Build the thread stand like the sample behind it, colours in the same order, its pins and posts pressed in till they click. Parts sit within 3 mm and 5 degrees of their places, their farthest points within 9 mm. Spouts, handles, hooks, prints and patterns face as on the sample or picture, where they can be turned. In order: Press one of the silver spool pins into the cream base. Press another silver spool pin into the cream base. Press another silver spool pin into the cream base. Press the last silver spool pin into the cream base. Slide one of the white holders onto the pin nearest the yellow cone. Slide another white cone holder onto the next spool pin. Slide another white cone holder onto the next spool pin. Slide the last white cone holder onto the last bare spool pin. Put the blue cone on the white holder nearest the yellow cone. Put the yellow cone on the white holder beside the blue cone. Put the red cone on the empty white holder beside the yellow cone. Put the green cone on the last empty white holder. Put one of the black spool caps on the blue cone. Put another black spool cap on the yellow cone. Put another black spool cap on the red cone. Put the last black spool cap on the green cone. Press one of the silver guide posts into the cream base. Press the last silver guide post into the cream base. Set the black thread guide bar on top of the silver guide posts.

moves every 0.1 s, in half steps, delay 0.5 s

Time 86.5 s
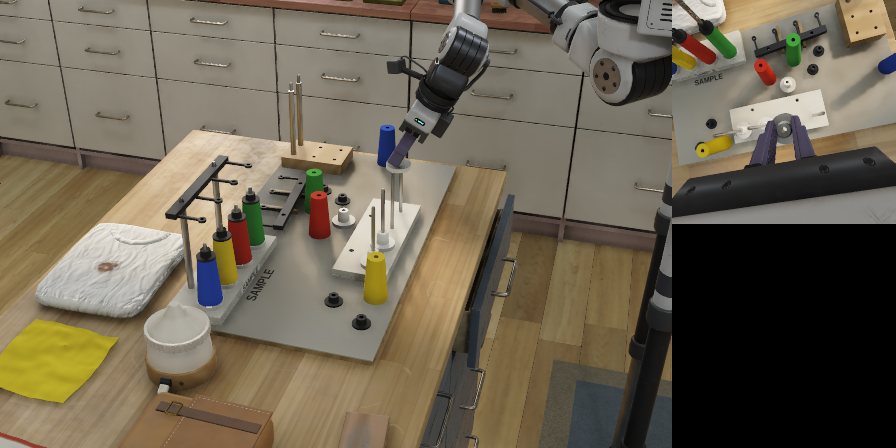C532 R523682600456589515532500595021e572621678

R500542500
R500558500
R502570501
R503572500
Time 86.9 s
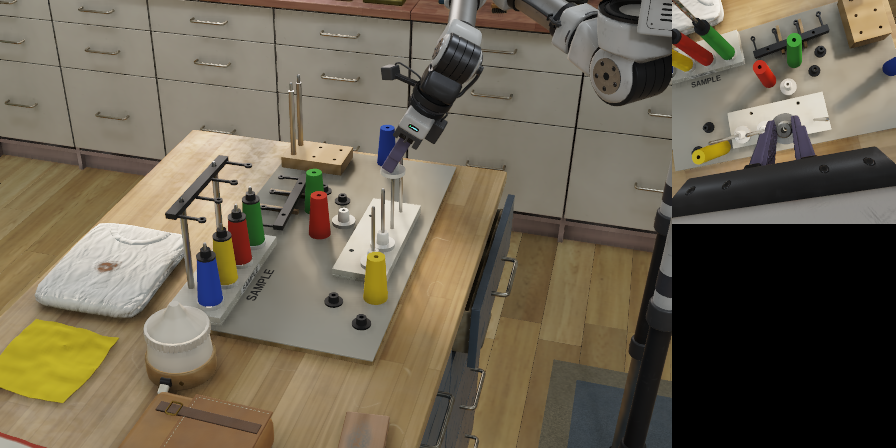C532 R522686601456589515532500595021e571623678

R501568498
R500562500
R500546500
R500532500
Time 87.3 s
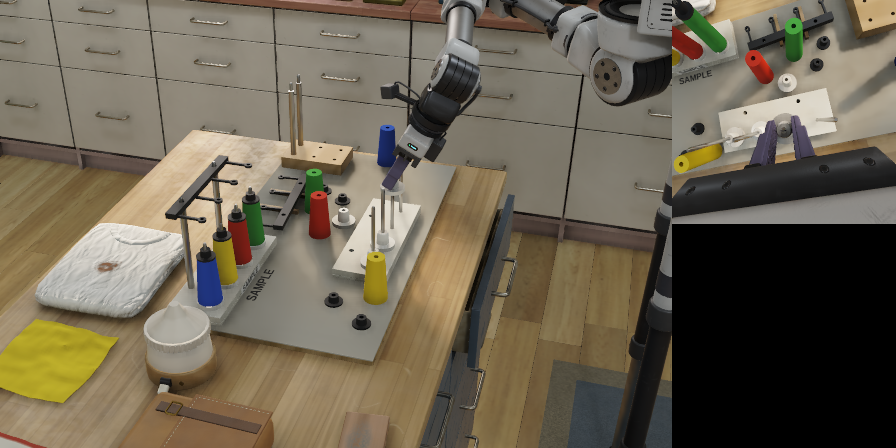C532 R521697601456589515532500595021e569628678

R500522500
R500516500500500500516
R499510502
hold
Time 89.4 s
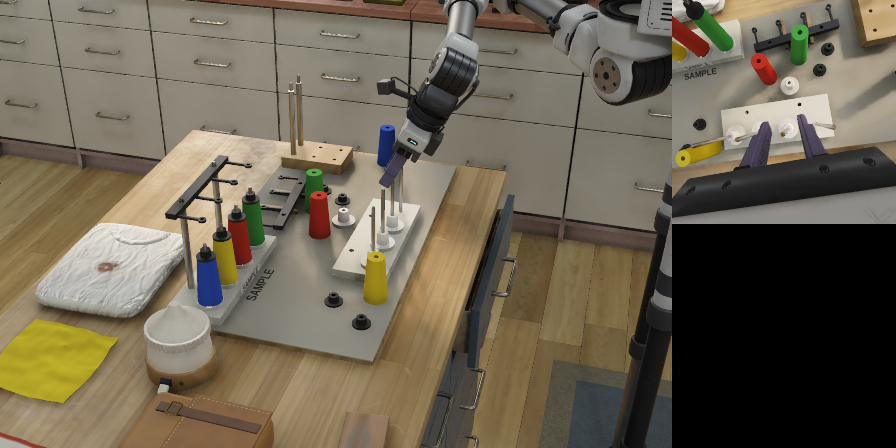C532 R519688602455589510520500598037e574624681

R475510509499462502500
R475512509499462502500
R477514510500460500500
R476514512500460500500
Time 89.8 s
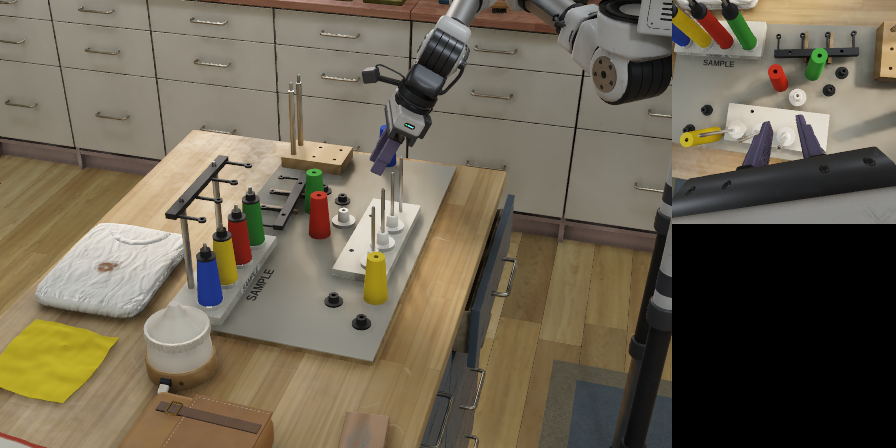C532 R514687604455589497492499600033e581626686

R477516510500462500500
R477518510500462500500
R479524511500460500500
R479532511500460500500
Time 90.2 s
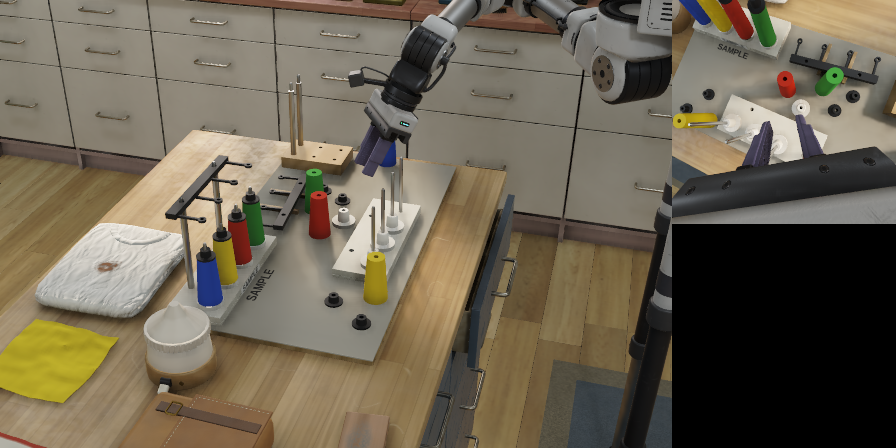C532 R510689606456589486468499595033e585630688

R479548511500462500500
R480558510500464500500
R488556506500476500500
R496544502502488501500
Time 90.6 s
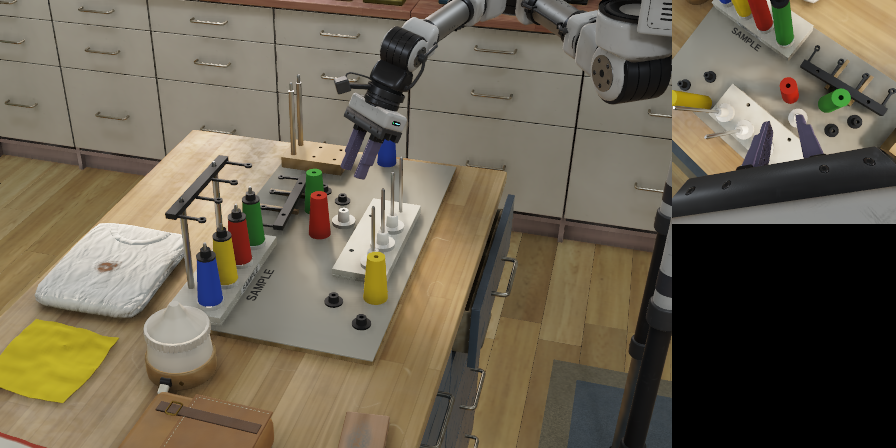C532 R505692608462589475443499582033e587635690

R499524502
R500508500
hold
R500500500
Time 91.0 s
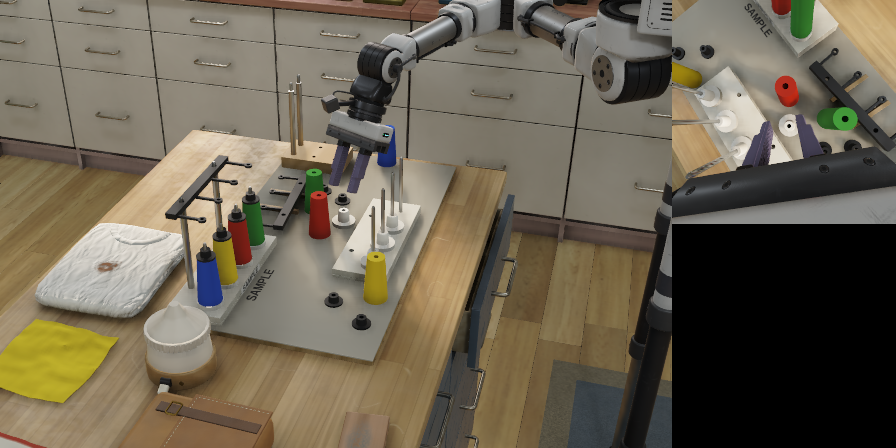C532 R501703610471589465423500564033e586644690

R500502500
R500514500
R500528500498502499500
R500538500
R502542501
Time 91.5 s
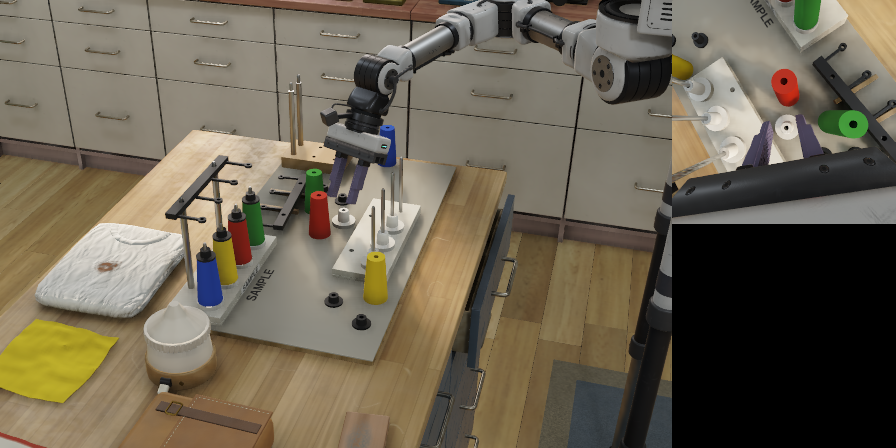C532 R500707610471589465421499562033e585647690

R502532501
R500520500
R500510500
hold
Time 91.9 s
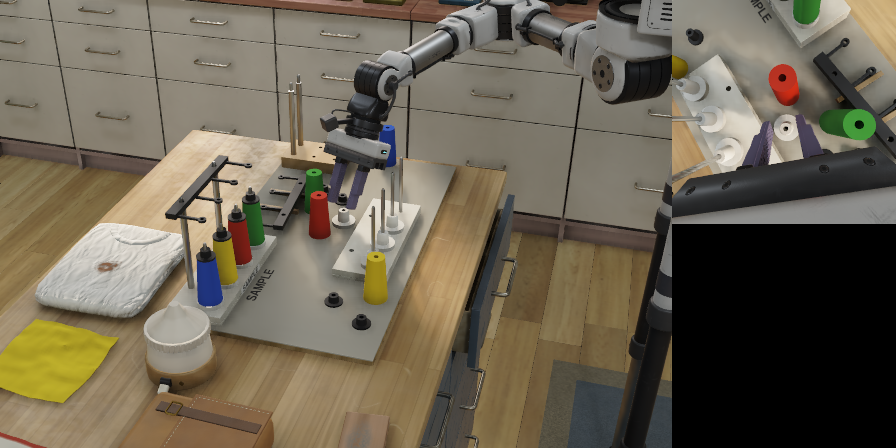C532 R500711610472589465422500563033e585648690

hold
R500500500500500500483
hold
hold
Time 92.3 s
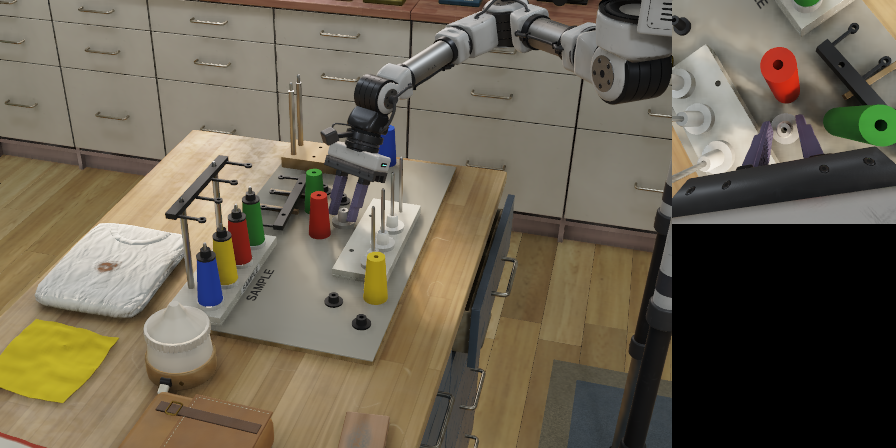C532 R500717610472589465422500563033e585652689

hold
hold
hold
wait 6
R500484500
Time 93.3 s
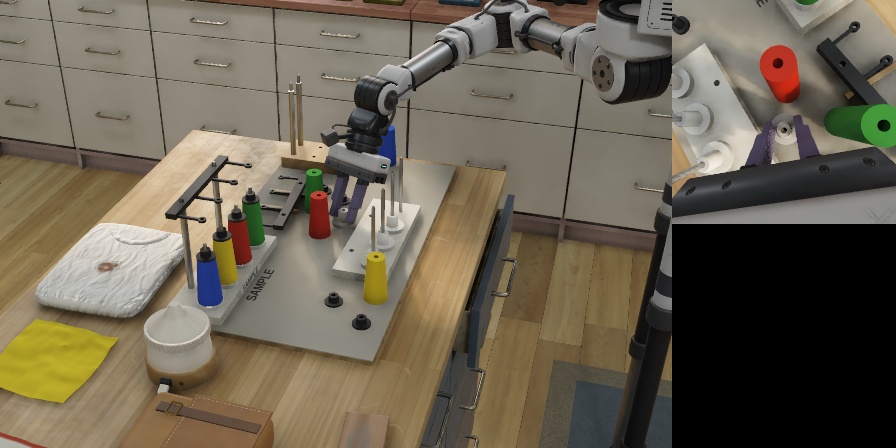C532 R500717610472589465422500563021e585652689

R500464500
R500434500
R502412501
R506398502
R515396504
R534402508500502500500
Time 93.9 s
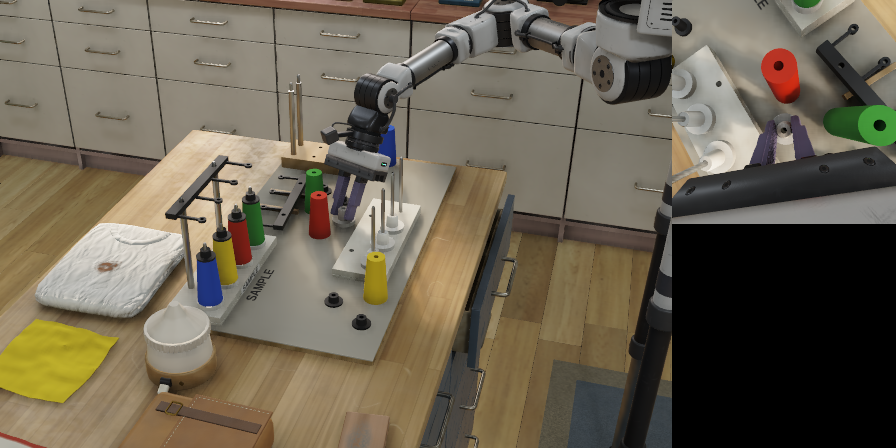C532 R500715610472589465422500563021e585652689

R553414516500504500500
R574438522500510500500e575474524
R589462525498516499500
R595486527498518499500
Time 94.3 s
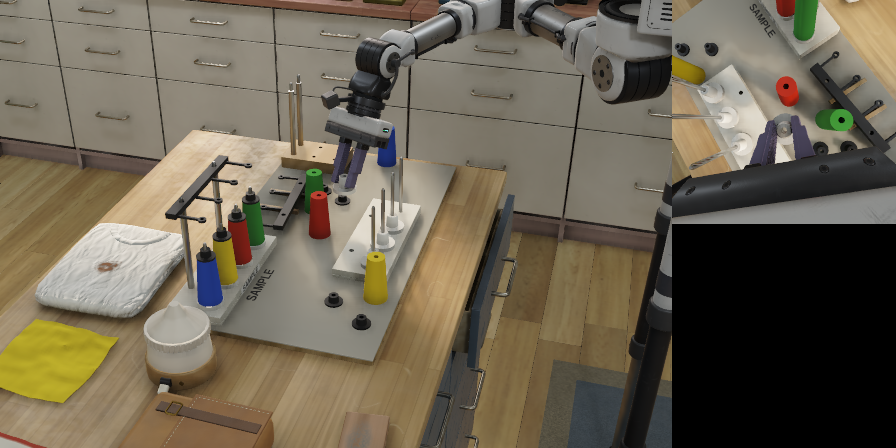C532 R502694611471589465422500563021e587640691

R592500528500516500500
R573508520500512500500
R549508512500508500500
R522506504
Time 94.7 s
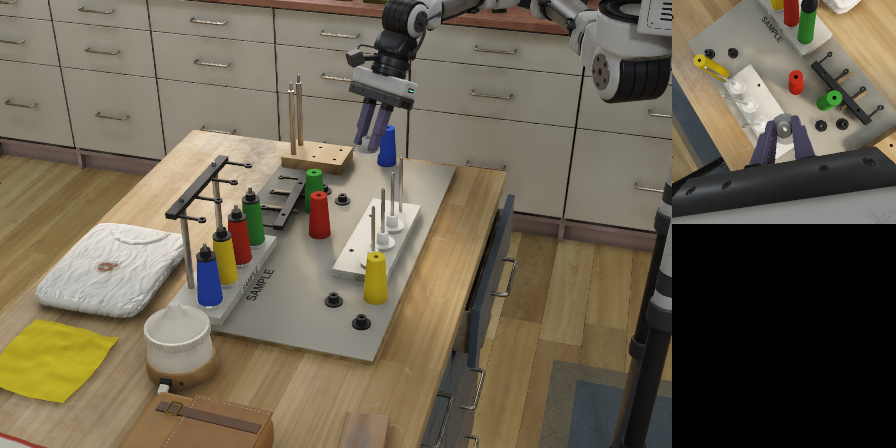C532 R514681614469589467426499567021e596634694

R506502502
hold
hold
hold
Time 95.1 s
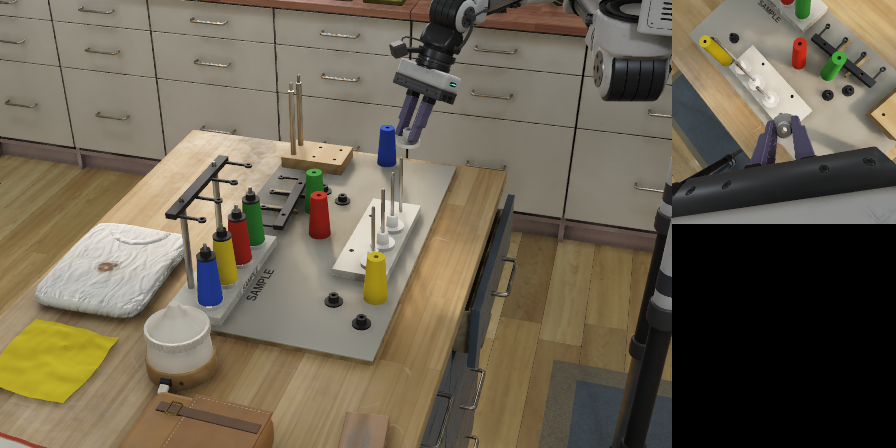C532 R531680619465589470433499574021e617633697

R490500493
R482500484
R477502477
R476504479
R481508483
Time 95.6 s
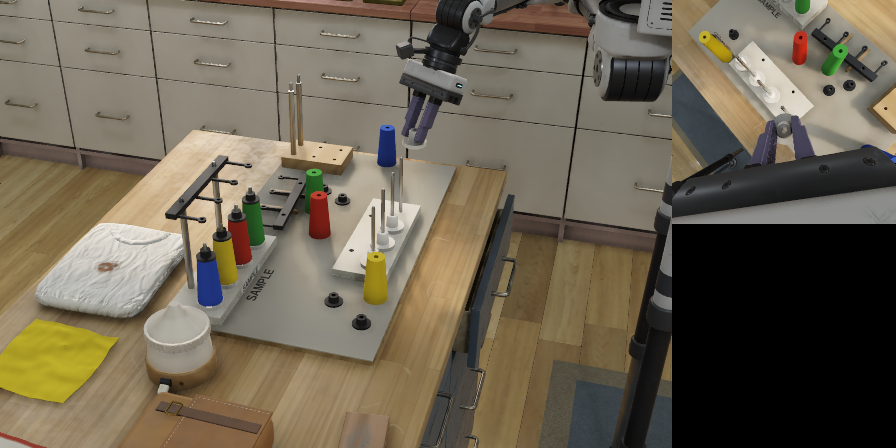C532 R533681619465589470434499575021e620633697

R487512487
R494516495
R498518499
R500522500
